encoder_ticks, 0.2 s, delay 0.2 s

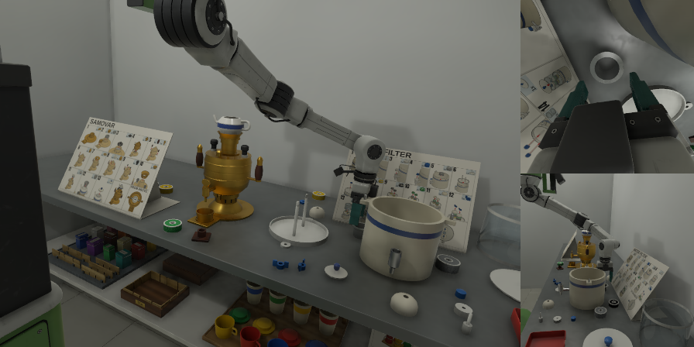R joints 0 66 98 52 -74 -70 33, 811 -303 65, 0 1 -100, -100 0 0, 76. Torso joints 512. Base. Camera -214 -447 469, 86 43 -28, 46 -88 9
2044,2795,3163,2643,1203,1257,2425,76,512,0,0,2048

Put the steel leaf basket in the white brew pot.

2045,2795,3162,2643,1204,1258,2424,76,512,0,0,2048
